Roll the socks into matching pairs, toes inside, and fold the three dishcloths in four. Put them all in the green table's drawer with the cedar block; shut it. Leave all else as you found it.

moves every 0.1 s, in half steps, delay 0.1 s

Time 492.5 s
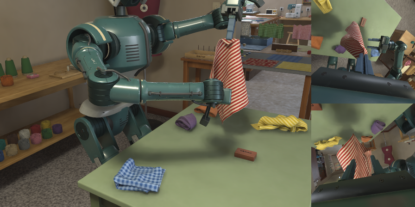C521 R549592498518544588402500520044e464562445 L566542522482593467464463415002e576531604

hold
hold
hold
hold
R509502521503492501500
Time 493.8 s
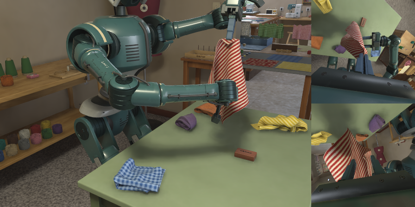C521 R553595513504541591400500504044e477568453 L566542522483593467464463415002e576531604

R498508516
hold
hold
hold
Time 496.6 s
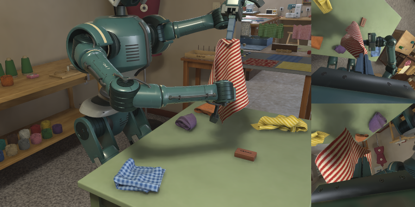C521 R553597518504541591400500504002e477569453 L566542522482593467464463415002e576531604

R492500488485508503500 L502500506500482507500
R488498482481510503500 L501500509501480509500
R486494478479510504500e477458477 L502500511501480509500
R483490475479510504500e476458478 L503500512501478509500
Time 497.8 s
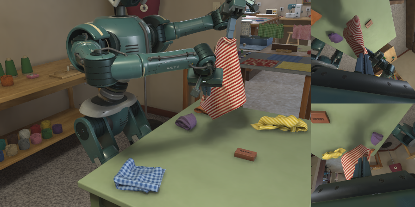C521 R543586502518578560404501528002e462546443 L568542530482589459515461409002e576533617

R483468475474512505500 L503516519502474511500
R486472478474514505500 L506524520502474511500
R488476482476514504500e493452504 L506530520501476512500
R490478485476512504500e500456507 L505534518501476512500
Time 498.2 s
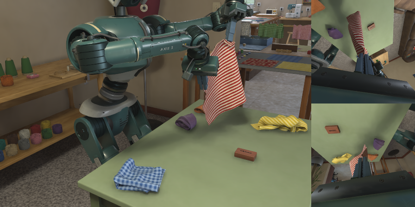C521 R540580497521588543407504537002e459537443 L569547535482588456535464414002e576536624

R491478489476512504500 L505536518501476512500
R493480493476512504500 L505538518502476511500
R497480495476512504500 L503536519501476509500
R499480498476512504500 L502536518499476510500
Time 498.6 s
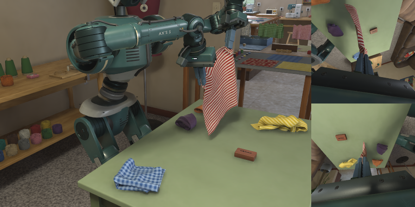C521 R539576495522595524411509544002e461529445 L569555538484587453552468421002e575540631

R500480500477512505500 L503534515499476510500
R502480503477512505500 L504530514502476511500
R502480503478512503500 L504526514502478511500
R502480506478510503500 L503524512501478509500
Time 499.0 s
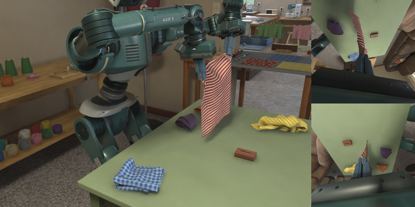C521 R539571495520598506414515549002e465521449 L570561541485586451568472432002e573543637

R502480506479510504500 L501520512501478509500
R503482505481510503500 L501514509501480509500
R503486505482510502500e520468527 L503510508500482507500
R502492503e513476520 L502506503499488506500
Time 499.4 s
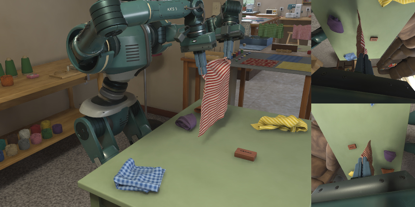C521 R539567496518598490418520553002e470515455 L571564543488585449579477443002e572545641

R501496502496504501500
hold
R502500499500500500500
R500500500
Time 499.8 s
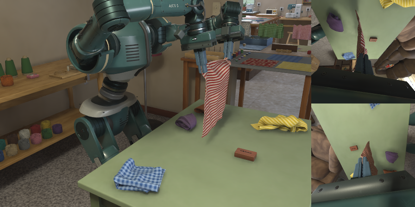C521 R540567496517598488418521554002e471513456 L571565543488585448580478444002e572545642

hold
hold
hold
hold
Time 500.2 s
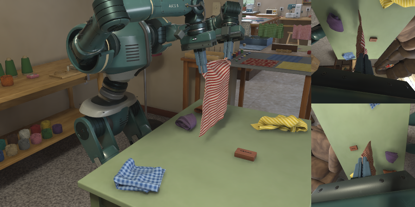C521 R540567496517598488418521553002e471513456 L571565544488585448580478444002e572545642

hold
hold
hold
hold
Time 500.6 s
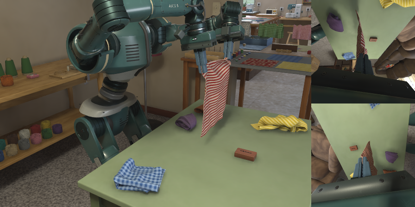C521 R540567496517598488418521553002e471513456 L571565544488585448580478444002e572545642

hold
hold
hold
hold
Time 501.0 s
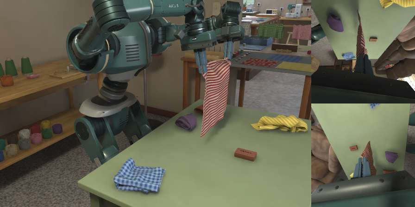C521 R540567496517598488418521553002e471513456 L571565544488585448580478444002e572545642

hold
hold
hold
hold
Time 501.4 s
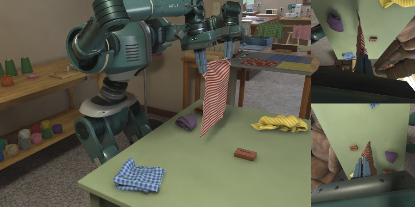C521 R540567496517598488418521553002e471513456 L571565544488585448580478444002e572545642

hold
L498500501
R493506504 L494508506502500499500
R486514507 L488518510
R479520512 L481528515
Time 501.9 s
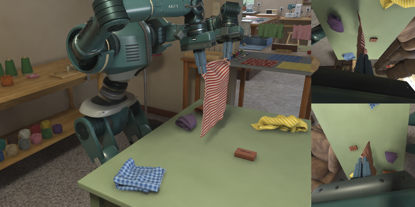C521 R538568497518598488418521553002e470513455 L569567545488585449580478444002e571545643

R474524512 L479532519502498499500
R471526514 L477536520
R471526514 L477538520502500499500
R476528514 L481538518502500499500
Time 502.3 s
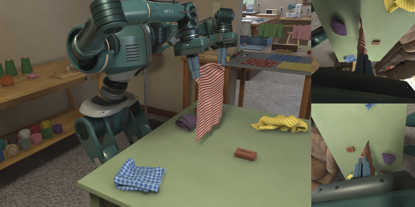C521 R533573500518598488418521553002e469515454 L565574549489586450580478444002e569548648

R479528512 L482536517
R484526508 L486532512502500499500
R489524505 L491530508
R497520499 L499524503
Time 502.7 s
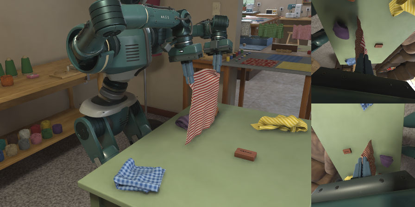C521 R529579502518598488418521553002e469517453 L562581551490586451580477444002e567550652

R505518497 L506522498
R512518492 L512518492
R518518488 L517516489
R522518486 L520516487
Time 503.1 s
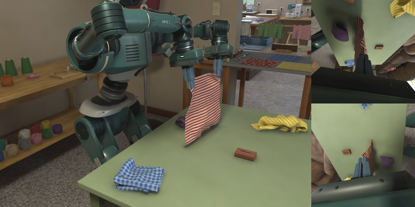C521 R531583500518598488418521553002e470519452 L564585550490586451580478444002e567551651

R523518485e508506502 L522520486
R523522485 L522524486
R525526483 L525526483
R528530481 L527530482
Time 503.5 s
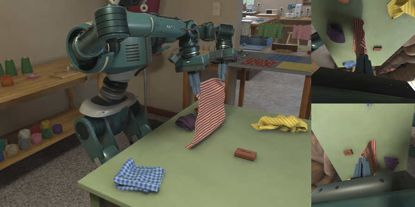C521 R536588497517598488418521553002e472521452 L569590547489586451580478444002e569553648

R533534478 L530534480
R535536477 L534536480
R535538477 L535536477
R537538476 L537536476
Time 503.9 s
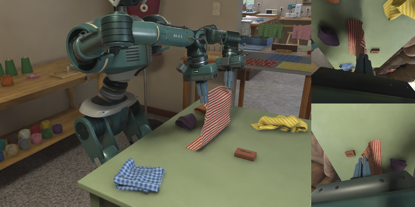C521 R543595493517598489418521553002e476526452 L576597542489586451580478444002e571556643

R537538476 L535538477
R535536477e520516508 L535536477
R535534477 L534534480
R537532476500502500500 L532532479502498499500
